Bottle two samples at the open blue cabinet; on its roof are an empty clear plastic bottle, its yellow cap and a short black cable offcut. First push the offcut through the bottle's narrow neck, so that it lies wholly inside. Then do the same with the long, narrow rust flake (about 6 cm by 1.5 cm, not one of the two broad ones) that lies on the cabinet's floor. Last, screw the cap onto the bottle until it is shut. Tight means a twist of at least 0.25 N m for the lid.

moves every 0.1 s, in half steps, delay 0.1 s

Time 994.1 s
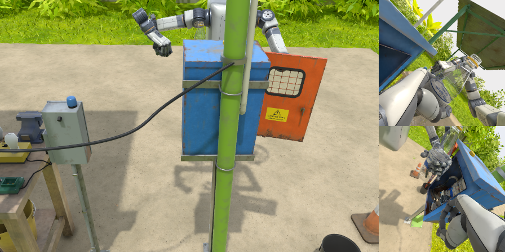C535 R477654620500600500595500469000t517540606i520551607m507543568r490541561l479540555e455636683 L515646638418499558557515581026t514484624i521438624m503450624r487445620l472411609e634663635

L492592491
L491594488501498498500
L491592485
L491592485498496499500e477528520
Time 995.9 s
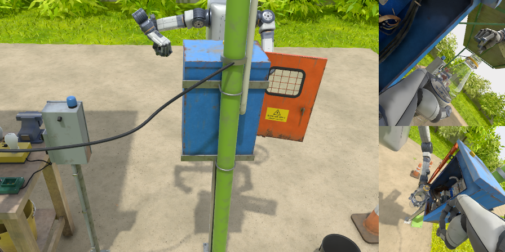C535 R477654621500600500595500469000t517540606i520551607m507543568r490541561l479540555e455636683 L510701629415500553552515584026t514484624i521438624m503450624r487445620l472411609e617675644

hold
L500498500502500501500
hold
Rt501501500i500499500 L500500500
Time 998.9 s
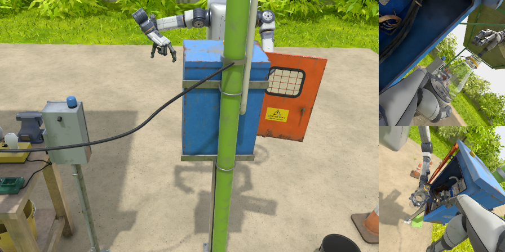C535 R477654621500600500595500469096t515488623i524606624m506606625r490540566l479539559e455636683 L510701629415499553552515584026t514484624i521438624m503450624r487445620l472411609e617675644

hold
hold
hold
hold
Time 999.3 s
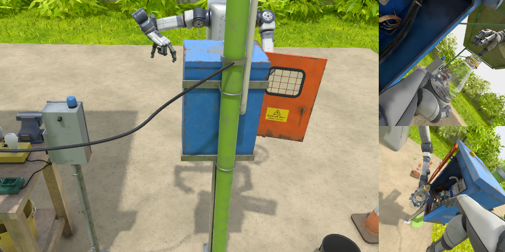C535 R477654621500600500595500469096t515488623i524606624m506606625r490540566l479539559e455636683 L510701629415499553552515584025t514483623i521438624m504450625r487445620l472411609e617675644

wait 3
R500504500 L500504500
R500510500e499504504 L500510500t502488499m501506497e500510500
R500518500e499512502 L500516500e500520500
R500522500e500522500 L500522500e502526501
R500528500e500530500 L500528500e500530500
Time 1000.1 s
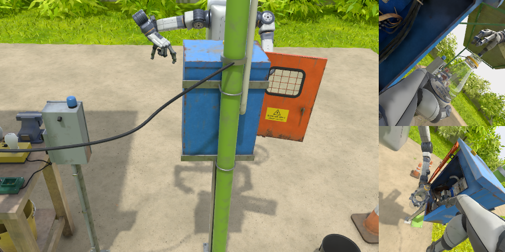C535 R477657621500600500595500469096t515488623i524606624m506606625r490540566l479539559e455639684 L510704629415499553552515584025t515483623i521438624m505450625r487445620l472411609e617679644

R500536500e500536500 L500536500e501536498
R500540500e500540500 L500540500e498540499
R500544500e500542500 L500544500e496540502
R500548500e500544503 L500548500e493540502
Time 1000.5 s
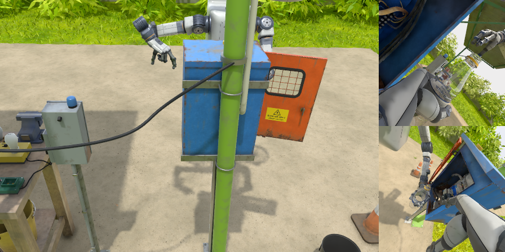C535 R477665620500600500595500469096t515488623i524606624m506606625r490540566l479539559e455647684 L510712629415499553552515584025t515483623i521438624m505450625r487445620l472411609e616687644

R500546500e500542503 L500546500e494540501
R500540500e500540500 L500542500e500540500
R500540500e500540500 L500540500e500540500
R500540500e500540500 L500540500e500540500
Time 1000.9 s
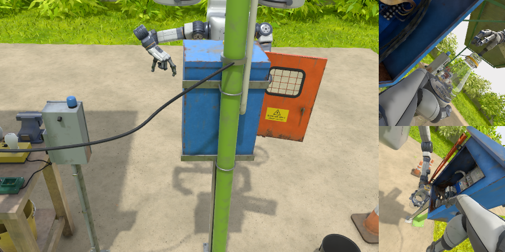C535 R477675620500600500595500470096t515488623i524606624m506606625r490540566l479539559e455656684 L510722629415499553552515584025t515483623i521438624m505450625r487445620l472411609e616696644

R500540500e500540500 L500540500e500540500
R500538500e500538500 L500538500e501540498
R500538500e500540500 L500538500e500540500
R500538500e500538500 L500538500e500540500
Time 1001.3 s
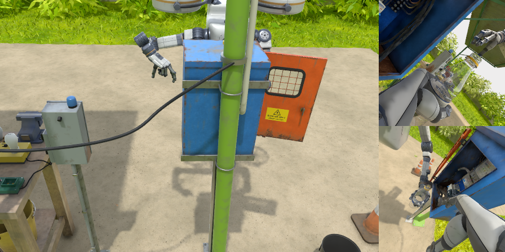C535 R477684621500600500595500470096t515488623i524606624m506606625r490540566l479539559e455665684 L510731629415499553552515584025t515483623i521438624m505450625r487445620l472411609e616705644

R500540500e500540500 L500542500e500540500
R500540500e500540500 L500540500e500540500
R500538500e500540500 L500538500e500538500
R500538500e500538500 L500538500e500538500
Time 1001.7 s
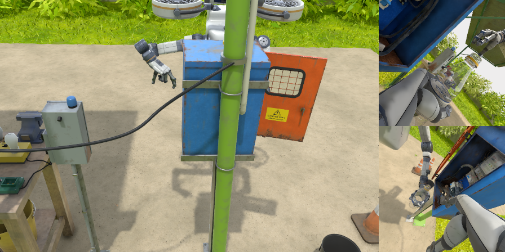C535 R477693620500600500595500469096t515488623i524606624m506606625r490540566l479539559e455674684 L510740629415499553552515584025t515483623i521438624m505450625r487445620l472411609e615714644

R500538500e500538500 L500538500e500538500
R500538500e500538500 L500538500e500540500
R500540500e500540500 L500538500e501540498
R500538500e500540500 L500538500e501540498
